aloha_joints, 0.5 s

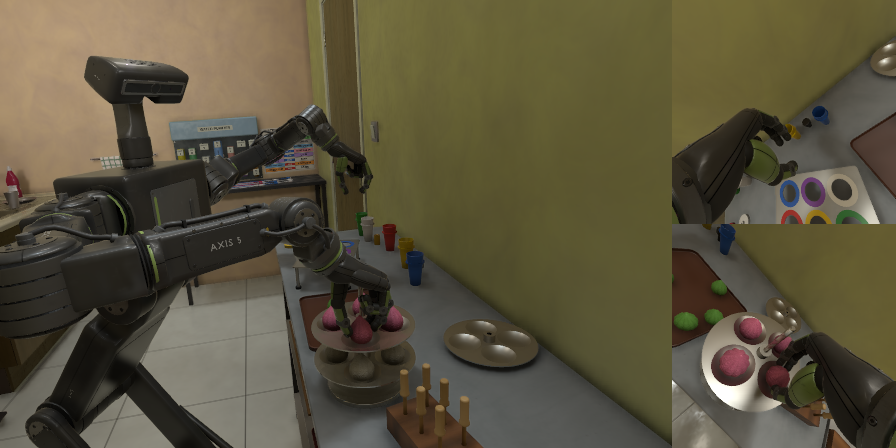R joints 93 54 -89 102 86 -56 10, 524 -177 145, 0 0 -100, 76 65 0, 29, tips 15 24 125, 24 67 125, 6 67 125, -10 40 63, -21 39 57. L joints 138 77 -112 122 79 -88 61, 420 358 272, 0 0 -100, -94 -34 0, 32, tips 15 -23 124, 24 -70 125, 6 -70 125, -10 -40 66, -22 -39 60. Torso joints 411. Base. Camera 645 -784 479, -23 94 -25, 97 22 -7
[2.404, 1.345, -1.948, 2.126, 1.376, -1.543, 1.069, 0.33, 0.015, -0.023, 0.124, 0.024, -0.070, 0.125, 0.006, -0.070, 0.125, -0.010, -0.040, 0.066, -0.022, -0.039, 0.060, 1.617, 0.936, -1.561, 1.786, 1.498, -0.973, 0.174, 0.30, 0.015, 0.024, 0.125, 0.024, 0.067, 0.125, 0.006, 0.067, 0.125, -0.010, 0.040, 0.063, -0.021, 0.039, 0.057, 0.411, 0.000, 0.000, 0.000]

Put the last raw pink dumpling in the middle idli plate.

[2.403, 1.346, -1.949, 2.127, 1.374, -1.542, 1.070, 0.33, 0.015, -0.023, 0.124, 0.024, -0.070, 0.125, 0.006, -0.070, 0.125, -0.010, -0.040, 0.066, -0.022, -0.039, 0.060, 1.626, 0.937, -1.589, 1.788, 1.496, -0.950, 0.178, 0.40, 0.015, 0.018, 0.125, 0.024, 0.073, 0.125, 0.006, 0.073, 0.125, -0.010, 0.040, 0.063, -0.021, 0.039, 0.057, 0.412, 0.000, 0.000, 0.000]
